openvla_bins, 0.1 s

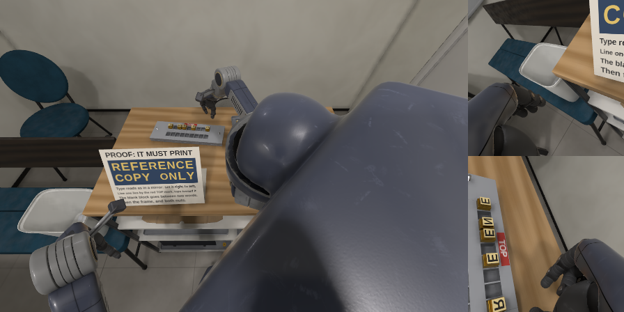R -107 -184 821, 1 60 80, -70 -57 44, 14, tips 15 26 124, 15 67 125, 7 43 74, -10 40 66, -21 39 59. L -353 230 502, 0 59 81, 88 38 -28, 96, tips 15 12 123, 21 -106 124, 4 -106 125, -13 -107 122, -28 -104 102. Base. Head -62 54. Camera 639, 0 -59 -81

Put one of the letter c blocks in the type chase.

142 127 130 129 115 110 36 128 128 128 128 128 128 128 128 128 128 128 128 128 128 128 128 128 128 128 128 128 255 128 128 128 128 128 128 128 128 128 128 128 128 128 128 128 128 128 128 128 128
